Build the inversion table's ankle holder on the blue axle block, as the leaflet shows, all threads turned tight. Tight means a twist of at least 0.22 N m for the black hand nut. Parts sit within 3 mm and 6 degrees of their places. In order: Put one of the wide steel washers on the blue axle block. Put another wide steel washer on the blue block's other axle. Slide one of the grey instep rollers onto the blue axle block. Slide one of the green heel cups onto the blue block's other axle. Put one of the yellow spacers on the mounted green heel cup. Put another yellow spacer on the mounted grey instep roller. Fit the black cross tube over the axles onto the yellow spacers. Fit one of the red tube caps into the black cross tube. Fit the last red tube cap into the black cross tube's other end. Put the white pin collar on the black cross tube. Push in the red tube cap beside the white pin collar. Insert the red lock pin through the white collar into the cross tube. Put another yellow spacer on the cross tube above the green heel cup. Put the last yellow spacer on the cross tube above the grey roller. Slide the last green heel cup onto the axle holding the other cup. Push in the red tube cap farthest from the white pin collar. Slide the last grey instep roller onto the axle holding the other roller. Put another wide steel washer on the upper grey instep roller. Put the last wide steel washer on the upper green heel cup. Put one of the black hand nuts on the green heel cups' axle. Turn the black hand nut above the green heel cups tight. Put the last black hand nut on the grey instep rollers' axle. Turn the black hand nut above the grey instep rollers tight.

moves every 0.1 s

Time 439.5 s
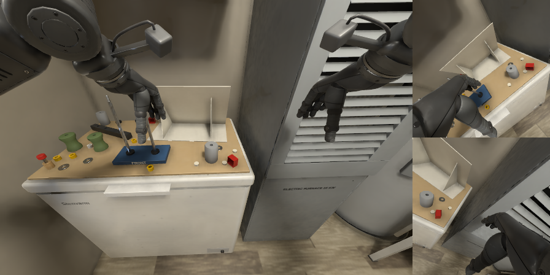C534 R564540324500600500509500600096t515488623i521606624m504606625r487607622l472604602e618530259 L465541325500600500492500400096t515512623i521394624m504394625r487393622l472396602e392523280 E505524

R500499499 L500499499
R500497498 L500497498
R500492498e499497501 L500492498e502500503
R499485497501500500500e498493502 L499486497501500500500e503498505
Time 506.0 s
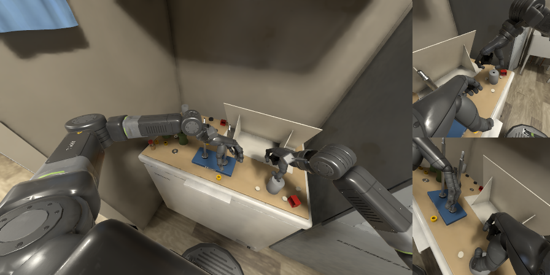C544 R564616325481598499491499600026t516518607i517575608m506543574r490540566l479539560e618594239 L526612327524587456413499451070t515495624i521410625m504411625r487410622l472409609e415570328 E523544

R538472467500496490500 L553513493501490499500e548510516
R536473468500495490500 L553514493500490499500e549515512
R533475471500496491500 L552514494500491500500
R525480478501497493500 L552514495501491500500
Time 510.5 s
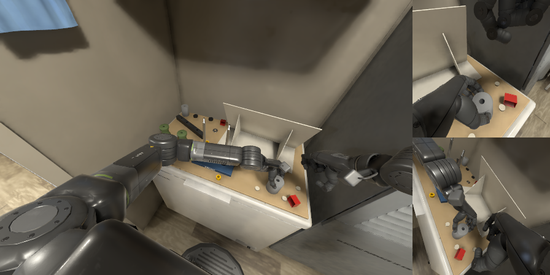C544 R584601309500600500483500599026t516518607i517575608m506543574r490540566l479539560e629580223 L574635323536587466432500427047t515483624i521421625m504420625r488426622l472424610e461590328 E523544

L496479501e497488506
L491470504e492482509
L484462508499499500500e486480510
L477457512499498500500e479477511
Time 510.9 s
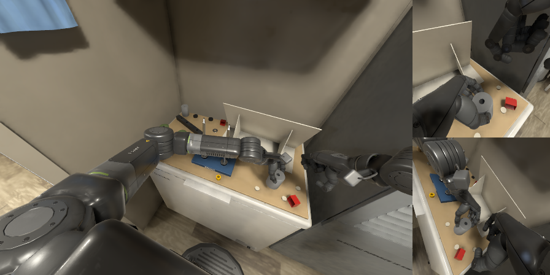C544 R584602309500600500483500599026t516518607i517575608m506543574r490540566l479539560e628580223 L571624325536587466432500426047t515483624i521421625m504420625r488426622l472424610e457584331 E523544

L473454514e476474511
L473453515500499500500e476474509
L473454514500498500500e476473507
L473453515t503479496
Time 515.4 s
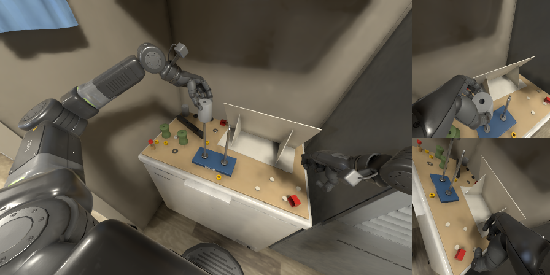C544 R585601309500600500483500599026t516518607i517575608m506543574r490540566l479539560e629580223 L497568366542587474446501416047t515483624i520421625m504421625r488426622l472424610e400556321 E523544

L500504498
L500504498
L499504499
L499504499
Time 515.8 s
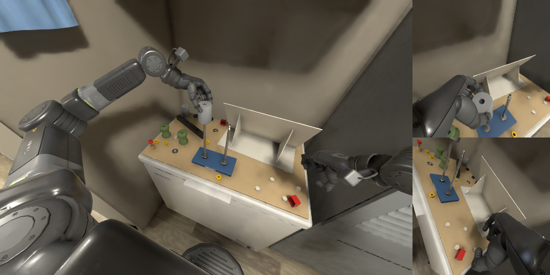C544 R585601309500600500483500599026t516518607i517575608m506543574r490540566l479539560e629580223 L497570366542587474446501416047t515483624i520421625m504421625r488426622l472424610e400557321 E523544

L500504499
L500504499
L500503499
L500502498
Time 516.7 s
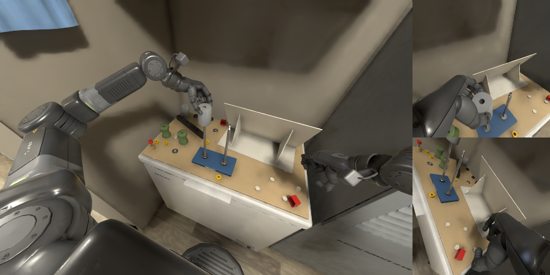C544 R585601309500600500483500599026t516518607i517575608m506543574r490540566l479539560e629580223 L497573366542587474446501416047t515483624i520421625m504421625r488426622l472424610e399557320 E523544

L500508499
L500519499
L500529498
L500534499
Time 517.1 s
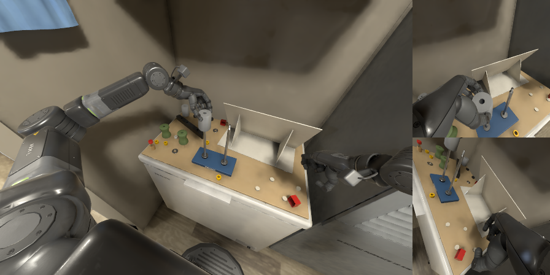C544 R585601309500600500483500599026t516518607i517575608m506543574r490540566l479539560e629580223 L497582366542587474446501416047t515483624i520421625m504421625r488426622l472424610e398560319 E523544

L500536499
L500537499
L500537498
L500537498e498507497
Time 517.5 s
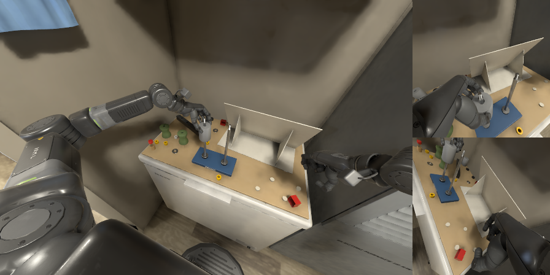C544 R585601309500600500483500599026t516518607i517575608m506543574r490540566l479539560e629580223 L497596366542587474446501416047t515483624i520421625m504421625r488426622l472424610e397565317 E523544

L501536499
L501536499
L500536498
L500536498
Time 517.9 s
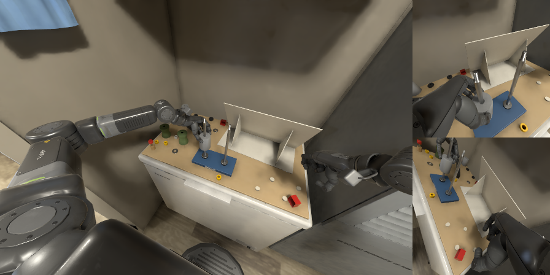C544 R585601309500600500483500599026t516518607i517575608m506543574r490540566l479539560e629580223 L497614366542587474446501416047t515483624i520421625m504421625r488426622l472424610e397569316 E523544

L500535499
L501533499
L501524499
L500516498
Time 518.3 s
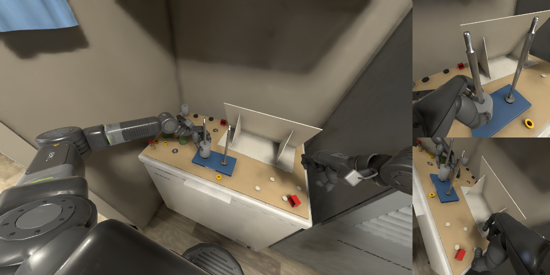C544 R585601309500600500483500599026t516518607i517575608m506543574r490540566l479539560e629580223 L497626366542587474446501416047t514483624i520421625m504421625r488426622l472424610e398573316 E523544

L500506498
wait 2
L500499499t502484497i500509499m501506499
Lt501495500i500503500m500502500
Lt500501500i500499500m500499500r500499500l500499500
Lt500501500i500499500m500499500r500498500l500498500
Lt500501500i500498500m500498500r500497500l500497500
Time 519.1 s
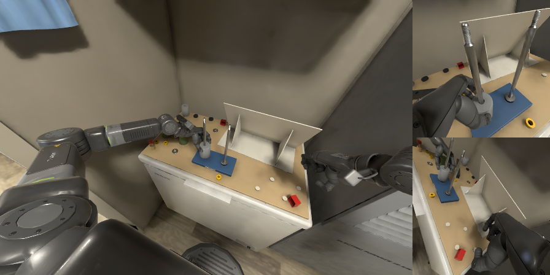C544 R585601309500600500483500599026t516518607i517575608m506543574r490540566l479539560e629580223 L497627366542587474446501416052t514485624i520419625m504419626r488424622l472422610e398574316 E523544

Lt500502500i500498500m500498500r500497500l500497500
Lt500507500i500495500m500495500r500493500l500493500
L500499499t500511500i500491500m500491500r500487500l500488499
Lt500509500i501494500m500494500
Lt501504500l500494499
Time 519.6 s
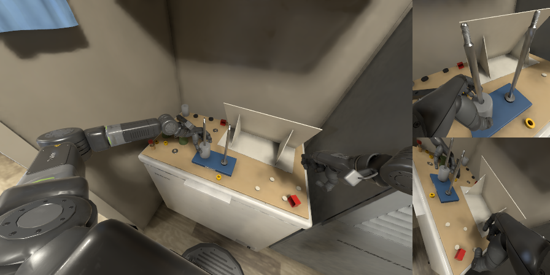C544 R585601309500600500483500599026t516518607i517575608m506543574r490540566l479539560e629580223 L497627366542587474446501416069t514495624i520411626m504411626r487412622l472411609e398574316 E523544

L500499499
hold
L499497500
L495490503
L489482507500499500500
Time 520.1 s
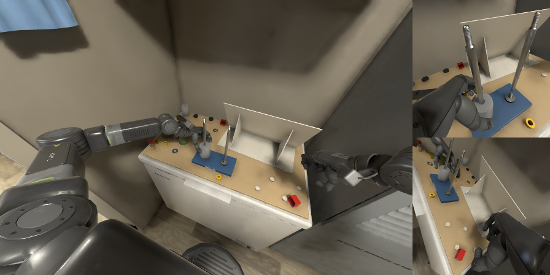C544 R585601309500600500483500599026t516518607i517575608m506543574r490540566l479539560e629580223 L496626367542587474446501416070t515495624i521411626m504411626r487410622l472409609e398573316 E523544

L483481514501494500500
L479483521502489500500
L477488527502485500500
L475492531503483499500e494493496
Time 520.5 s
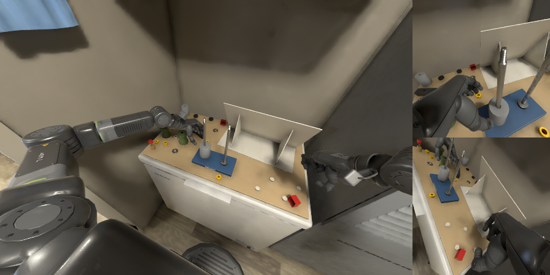C544 R585601309500600500483500599026t516518607i517575608m506543574r490540566l479539560e629580223 L488620376545587481458502409070t515495624i521411626m504411626r487410622l472409609e395570314 E523544

L474495533502482499500e496493498
L473495535502481500500
L473496537501481500500
L473496538500481499500
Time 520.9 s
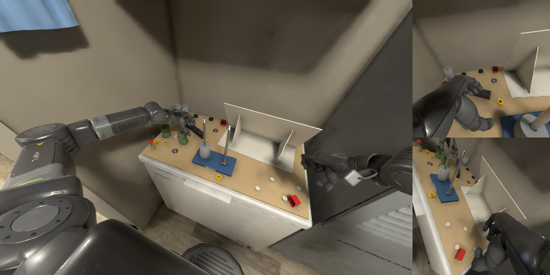C544 R585601309500600500483500599026t516518607i517575608m506543574r490540566l479539560e629580223 L479618389549587495481505402070t515495624i521411626m504411626r487410622l472409609e394569314 E523544

L473496534500481498500
L473496529501481498500
L472499523501480499500
L472503518501480500500
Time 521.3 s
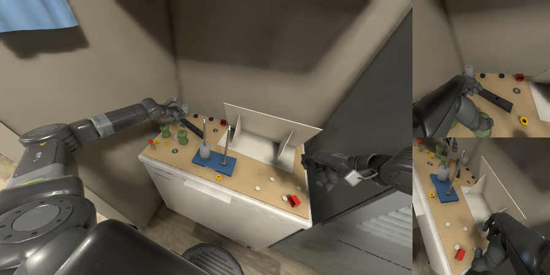C544 R585601309500600500483500599026t516518607i517575608m506543574r490540566l479539560e629580223 L466617405551586510512505401070t515495624i521411626m504411626r487410622l472409609e395569314 E523544

L469507514501481500500
L466510513500481500500
L461511510499481501500
L460510507498482500500
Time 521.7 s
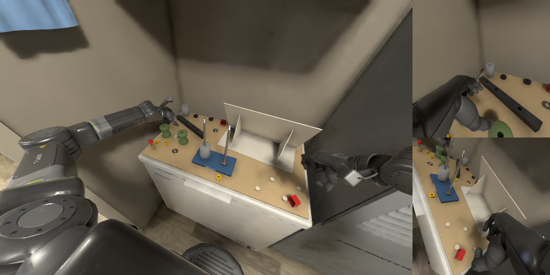C544 R585601309500600500483500599026t516518607i517575608m506543574r490540566l479539560e629580223 L451622411545586524539505408070t515495624i521411626m504411626r487410622l472409609e394571313 E523544

L461507504497484500500
L465506502497486499500e495495496
L472504500498489499500
L479502499499492500500
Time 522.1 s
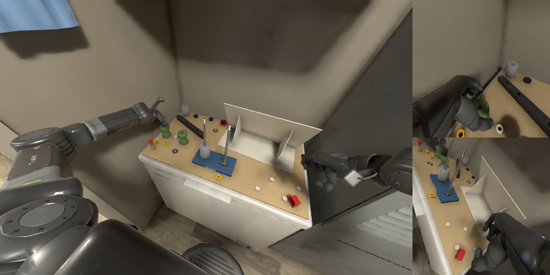C544 R585601309500600500483500599026t516518607i517575608m506543574r490540566l479539560e629580223 L436625413541586529557501418070t515495624i521411626m504411626r487410622l472409609e391570311 E523544

L490501498499496500500
L497499499
hold
hold
hold
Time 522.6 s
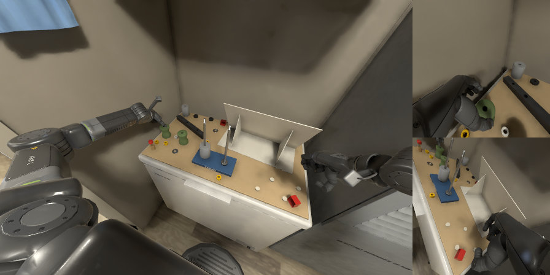C544 R585602309500600500483500599026t516518607i517575608m506543574r490540566l479539560e629580223 L433626413540587530560500420070t515495624i521411626m504411626r487410622l472409609e391570310 E523544

hold
L501498499
hold
L501498499
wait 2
L503507499
L504517499
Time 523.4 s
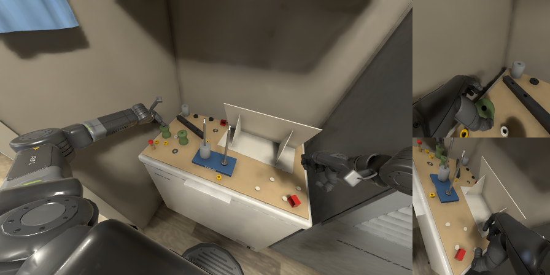C544 R585602309500600500483500599026t516518607i517575608m506543574r490540566l479539560e629580223 L433627413540586530560500420070t515495624i521411626m504411626r487410622l472409609e391570310 E523544

L503521498
L501519499
L500510499
hold
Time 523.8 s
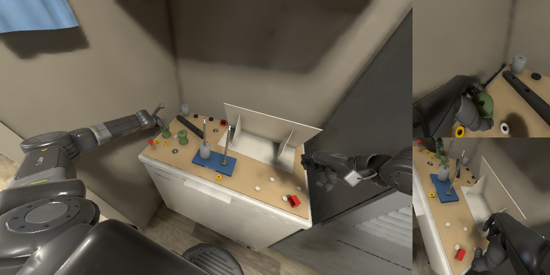C544 R585602309500600500483500599026t516518607i517575608m506543574r490540566l479539560e629580222 L434635413540587530560500420070t515495624i521411626m504411626r487410622l472409609e393574311 E523544

L500498499
hold
Lt500497500i500502500m500503500r500502500l501502501
Lt500491500i500508500m500508500r500508500l501508501
Lt500488500i500511500m500512500r500511500l500512500
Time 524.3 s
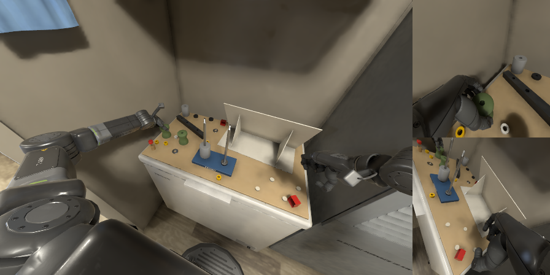C544 R585602309500600500483500599026t516518607i517575608m506543574r490540566l479539560e629580223 L434635413540587530560500420064t515492624i521414626m504414626r488413622l473413610e393574311 E523544

Lt500489500i500511500m500511500r500511500
Lt500498500i500501500m500501500r500505500
Lt500490499i500502500m500501499
Lt501481497i499506499m500503498l500499500
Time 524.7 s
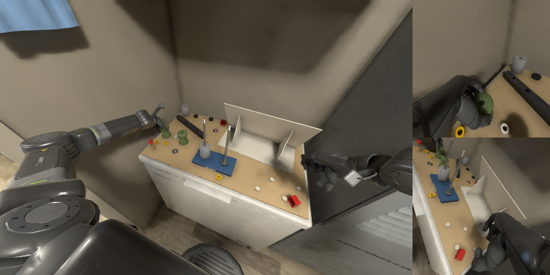C544 R585602309500600500483500599026t516518607i517575608m506543574r490540566l479539560e629580223 L434635413540587530560500420052t515486624i521420626m504418626r488423622l472421609e393574311 E523544

Lt501479497i499509499m501506499
Lt501479496i499513498m501510498r500501500l500501500
Lm501511498r500504500l500503500
Li500513498
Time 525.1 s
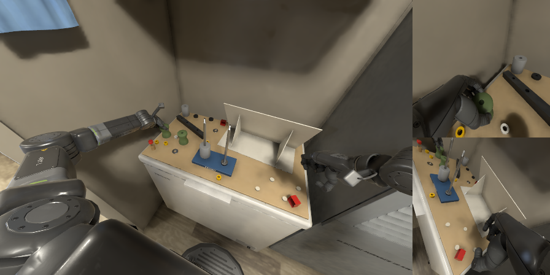C544 R585602309500600500483500599026t516518607i517575608m506543574r490540566l479539560e629580223 L434635413540587530560500420050t516484624i521420625m504419625r487424622l472423609e393574311 E523544

Lt501479496r500504499
hold
L500498499
L500492498
L502484498
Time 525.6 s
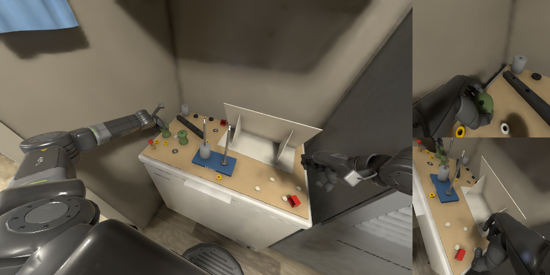C544 R585602309500600500483500599026t516518607i517575608m506543574r490540566l479539560e629580223 L434634413540587530560500420050t516485624i522421625m504419625r487424622l472423609e393573311 E523544

L508473497500501500500
L515465494500503500500
L523459491500506500500
L529457489500508500500
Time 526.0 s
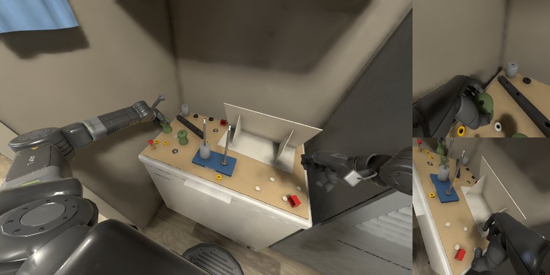C544 R585602309500600500483500599026t516518607i517575608m506543574r490540566l479539560e629580223 L440621411541587528556500417050t516485624i522421625m504419625r487424622l472423609e391569310 E523544

L533455489500508500500
L533455489500508500500e503489506
L534455488500508500500e505488508
L533455488500508500500
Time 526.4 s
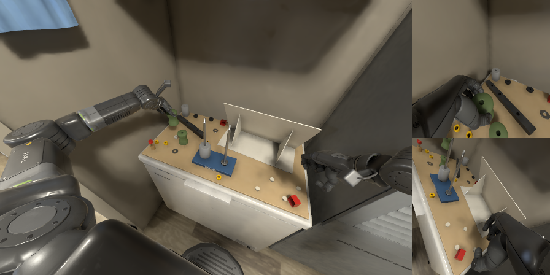C544 R585601309500600500483500599026t516518607i517575608m506543574r490540566l479539560e629580223 L454602406544587523547500411050t516485624i522421625m504419625r487424622l472423609e392565313 E523544

L533455489500509500500
L533456489500509500500
L533456488500508500500t499478496m500509499
L533456488500508500500
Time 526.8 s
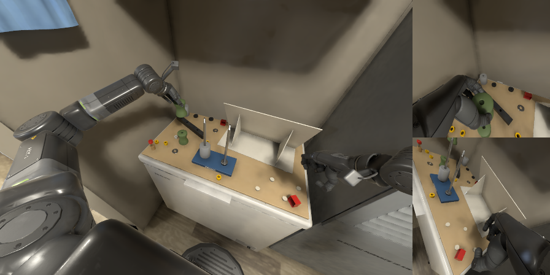C544 R585601309500600500483500599026t516518607i517575608m506543574r490540566l479539560e629580223 L467584402547587518536500407050t516485624i522421625m504419625r487424622l472423609e397562318 E523544

L534455488500508500500
L534456487500509500500
L535462482500510500500
L538468477500511499500e518489512
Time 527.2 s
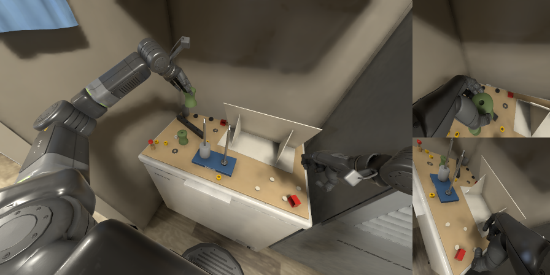C544 R585601309500600500483500599026t516518607i517575608m506543574r490540566l479539560e629580223 L480568397548587513525500403050t515485624i521421625m503419626r487424622l472423609e405558324 E523544

L540478470500512499500e514490509
L540486465500512500500
L540495462500513500500
L539496461500513500500
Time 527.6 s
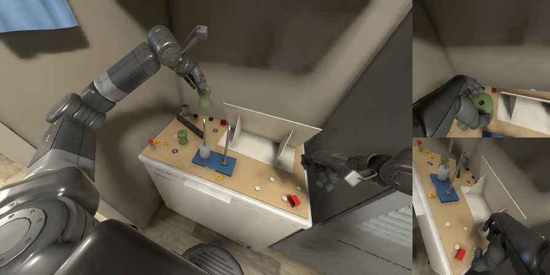C544 R585601308500600500483500599026t516518607i517575608m506543574r490540566l479539560e629580223 L499560382550587503505500400050t515485624i521421625m503419626r487424622l472423609e411555328 E523544

L538499461500513500500
L538499461500513500500
L537499463500512500500
L533499466500511499500e518496507
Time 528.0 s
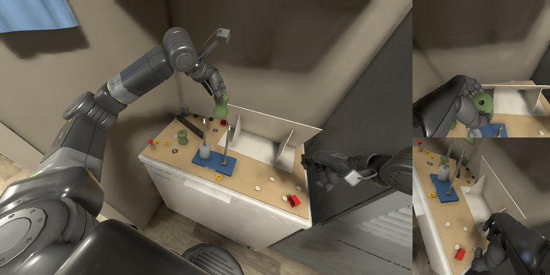C544 R585602309500600500483500599026t516518607i517575608m506543574r490540566l479539560e629580223 L515560366549587494487500401050t515485624i521421625m503419626r487424622l472423609e419556332 E523544

L525499473500509499500e514497505
L517499481500506500500
L508499490499503500500
hold
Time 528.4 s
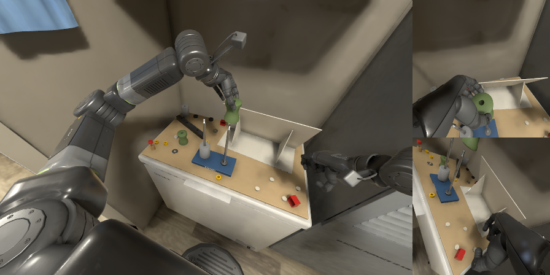C544 R584602309500600500483500599026t516518607i517575608m506543574r490540566l479539560e629580223 L523561358548587489478500402050t515485624i521421625m503419626r487424622l472423609e424555333 E523544

hold
hold
hold
hold
L498499500
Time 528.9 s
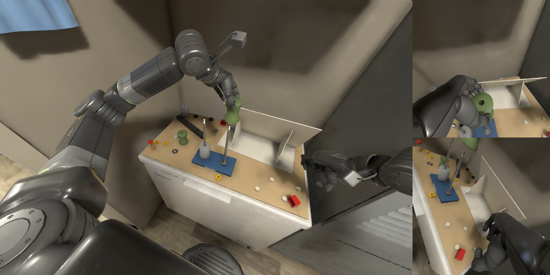C544 R584602308500600500483500599026t516518607i517575608m506543574r490540566l479539560e629580223 L523561358549587488478499403050t515485624i521421625m503419626r487424622l472423609e424555333 E523544

L497499500
hold
hold
hold
L500500498
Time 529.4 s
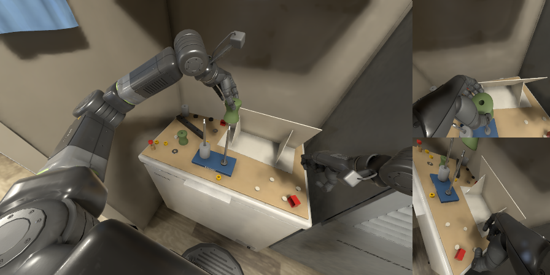C544 R584602309500600500483500599026t516518607i517575608m506543574r490540566l479539560e629580223 L523561358549587488478499403050t515485624i521421625m503419626r487424622l472423609e423556333 E523544

L499501497500500501500
L499503497
L498503497500501501500
L498503497500501501500
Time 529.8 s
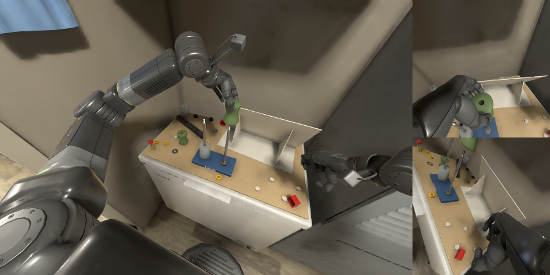C544 R584602309500600500483500599026t516518607i517575608m506543574r490540566l479539560e629580223 L523562357548587488478499403050t515485624i521421625m503419626r487424622l472423609e423556333 E523544

L498503496
L498504496500500501500t501478496i499511499m501509498r501502500
L498504497499500502500
L499503497
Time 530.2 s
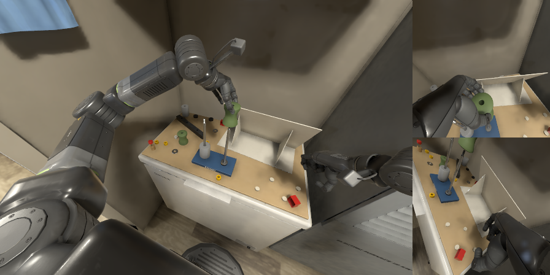C544 R584602309500600500483500599026t516518607i517575608m506543574r490540566l479539560e629580223 L522564356546588487477498403050t515485624i521421625m504419626r488424622l472423609e423556333 E523544

L500503498
L499504499
L499504499
L499504499
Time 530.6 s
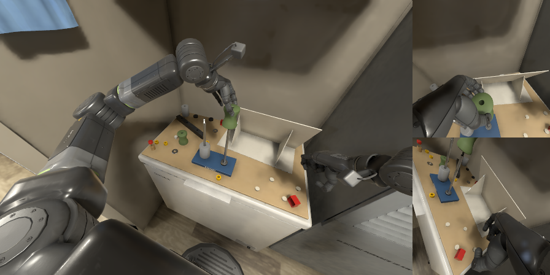C544 R584602309500600500483500599026t516518607i517575608m506543574r490540566l479539560e629580223 L522566356545588487477498403050t515485624i521421625m504419626r488424622l472423609e422557333 E523544

L499504499
L499504499
L499504499
L499504499
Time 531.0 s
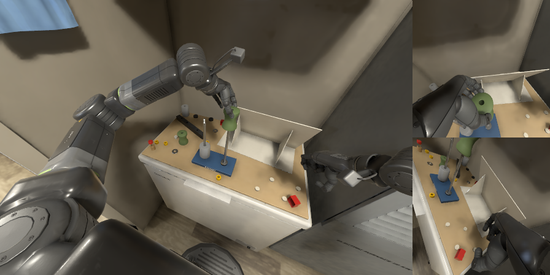C544 R584602309500600500483500599026t516518607i517575608m506543574r490540566l479539560e629580223 L522568356545588487477498403050t515485624i521421625m504419626r488424622l472423609e422558333 E523544

L499504499
L499504499
L499504499
L499503499
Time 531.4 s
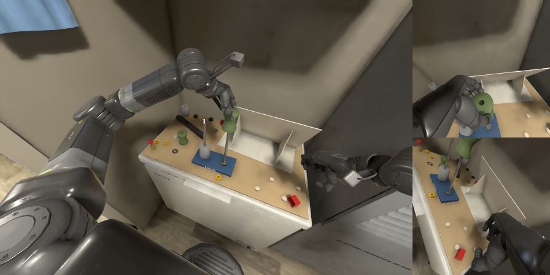C544 R584602309500600500483500599026t516518607i517575608m506543574r490540566l479539560e629580223 L522571356546588487477498403050t515485624i521421625m504419626r488424622l472423609e421560332 E523544

L500503499
hold
hold
L499499499
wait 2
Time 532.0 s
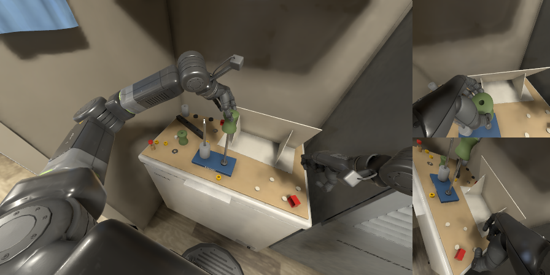C544 R584602308500600500483500599026t516518607i517575608m506543574r490540566l479539560e629580222 L522572356546588487477498403050t515485624i521421625m504419626r488424622l472423609e421560332 E523544

L499508499
L499519499
L499529499
L499534499
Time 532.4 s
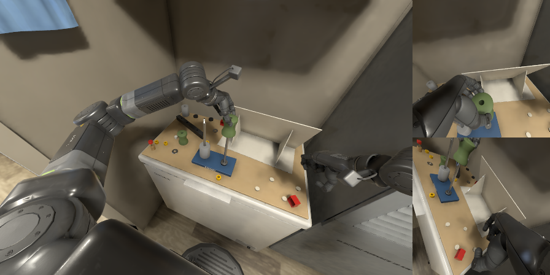C544 R584602309500600500483500599026t516518607i517575608m506543574r490540566l479539560e629580223 L522579356545588487477498403050t515485624i521421625m504419626r488424622l472423609e420564331 E523544

L499537499t502478496e493515495
L499536499e493514495
L499537499e493516494
L499538499500500500500e495516494
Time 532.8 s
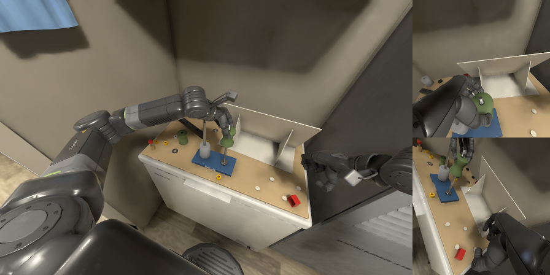C544 R584601309500600500483500599026t516518607i517575608m506543574r490540566l479539560e629580223 L522594356546588487477498403050t516485624i521421625m504420625r488424622l472423609e417570329 E523544

L499537500
L499537500
L499536499
L499537499
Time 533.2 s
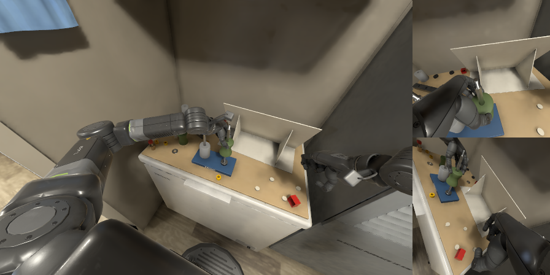C544 R585602309500600500483500599026t516518607i517575608m506543574r490540566l479539560e629580223 L522611356546588488477498403050t516485624i521421625m504420625r488424622l472423609e416577327 E523544

L499535499
L499532499
L499525499
L499516499
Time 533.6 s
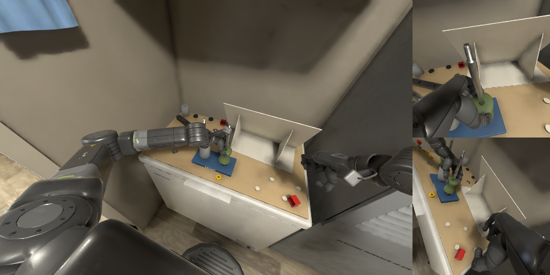C544 R585602309500600500483500599026t516518607i517575608m506543574r490540566l479539560e629580223 L522624356546588488477498403050t516485624i521421625m504420625r488424622l472423609e416584324 E523544

L499507499
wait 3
Lt500489498i499506499m500504499r500501500
Lt500501500i500501500m500501500r500501500
Li500499500m500499500r500499500l500499500
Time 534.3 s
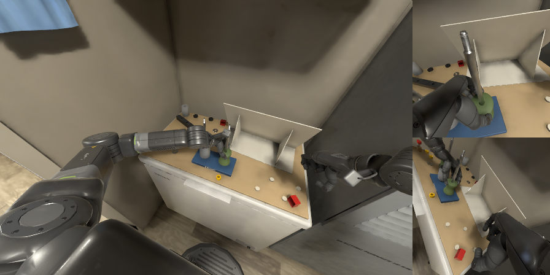C544 R584602309500600500483500599026t516518607i517575608m506543574r490540566l479539560e629580223 L522626356546588488477498403052t516487624i521421625m504419625r488424622l472423609e416585324 E523544

Lt500501500i500498500m500498500r500498500l500498500
L500499499t500501500i500498500m500498500r500497500l500497500
Lt500502500i500497500m500497500r500497500l500496500
Lt500508500i500492500m500492500r500488500l500488500
Lt499508500m500493500l500488499
